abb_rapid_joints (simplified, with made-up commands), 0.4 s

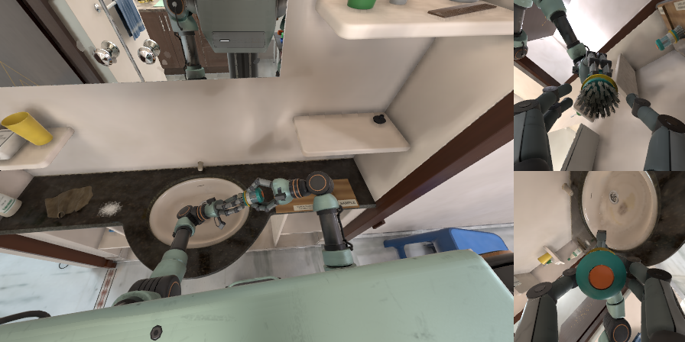R joints -7 -1 115 55 -88 146, 420 -39 1028, 21 83 -51, -64 -28 -71, 36, tips 0 -26 145, 12 27 146, -12 27 147. L joints 9 -2 54 108 -98 -160, 422 1 1009, 1 -93 38, 69 -27 -67, 78, tips 0 48 145, 12 -47 146, -12 -47 147. Torso joints 853. Base. Camera 125 -10 1604, 57 -8 -82, -14 -99 0
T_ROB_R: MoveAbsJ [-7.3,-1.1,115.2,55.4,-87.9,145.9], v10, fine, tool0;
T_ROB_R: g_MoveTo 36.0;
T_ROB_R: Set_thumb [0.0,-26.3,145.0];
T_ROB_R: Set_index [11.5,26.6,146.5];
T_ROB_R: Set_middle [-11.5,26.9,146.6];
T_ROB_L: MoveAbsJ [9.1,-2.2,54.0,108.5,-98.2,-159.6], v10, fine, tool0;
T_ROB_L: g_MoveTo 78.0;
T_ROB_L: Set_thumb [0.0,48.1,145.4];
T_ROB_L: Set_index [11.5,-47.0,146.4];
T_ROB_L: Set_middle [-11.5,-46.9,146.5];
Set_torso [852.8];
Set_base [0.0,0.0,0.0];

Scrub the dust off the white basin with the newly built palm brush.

T_ROB_R: MoveAbsJ [-7.1,0.8,115.7,56.9,-87.8,146.6], v20, fine, tool0;
T_ROB_R: g_MoveTo 21.1;
T_ROB_R: Set_thumb [0.0,-2.4,136.0];
T_ROB_R: Set_index [11.5,8.4,140.9];
T_ROB_R: Set_middle [-11.5,7.5,140.7];
T_ROB_L: MoveAbsJ [9.7,-0.7,52.5,109.4,-99.3,-160.2], v20, fine, tool0;
T_ROB_L: g_MoveTo 79.3;
T_ROB_L: Set_thumb [0.0,48.2,145.4];
T_ROB_L: Set_index [11.5,-47.4,146.3];
T_ROB_L: Set_middle [-11.5,-47.8,146.5];
Set_base [-0.1,0.2,0.0];
